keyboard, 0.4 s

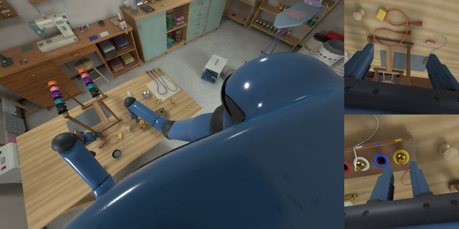R -256 813 397, 0 100 0, -85 0 -53, 31. L -459 653 178, -20 94 28, -81 0 -58, 94. Camera 937, 0 88 47, 100 0 0

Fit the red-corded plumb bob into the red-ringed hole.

R> f7
